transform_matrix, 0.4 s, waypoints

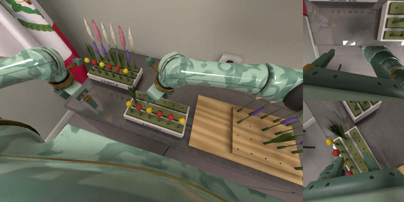R 378 100 212, 13 33 -94, 94 -35 1, 58. L 277 373 203, 7 -2 -100, -24 -97 0, 110. Base. Camera 114 21 640, 48 16 -86, 31 -95 0
right matrix: 0.325 0.936 0.133 0.378 0.877 -0.351 0.328 0.100 0.354 0.010 -0.935 0.212; gripper: 0.058
left matrix: 0.968 -0.243 0.065 0.277 -0.243 -0.970 -0.016 0.373 0.067 0.000 -0.998 0.203; gripper: 0.110
base: 0.000 0.000 0.000

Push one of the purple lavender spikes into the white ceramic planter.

right matrix: 0.630 0.740 0.237 0.377 0.694 -0.673 0.255 -0.048 0.348 0.004 -0.938 0.199
left matrix: 0.968 -0.243 0.065 0.276 -0.242 -0.970 -0.015 0.373 0.067 -0.001 -0.998 0.203
